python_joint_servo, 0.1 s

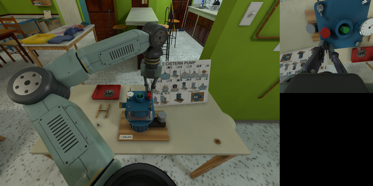R joints -54 109 70 111 64 101 -55, 637 -47 242, 0 0 -100, 14 99 0, 11. Torso joints 618. Base. Head 0 43. Camera 239 0 593, 73 0 -68, 0 -100 0
arm.servo_j([-0.941, 1.904, 1.217, 1.942, 1.125, 1.759, -0.965])
arm.gripper.move(0.011)
torso.move(0.618)
base.move(0.000, 0.000, 0.000)
head.move(0.001, 0.751)

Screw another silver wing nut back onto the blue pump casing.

arm.servo_j([-0.942, 1.901, 1.213, 1.946, 1.126, 1.761, -0.950])
arm.gripper.move(0.023)
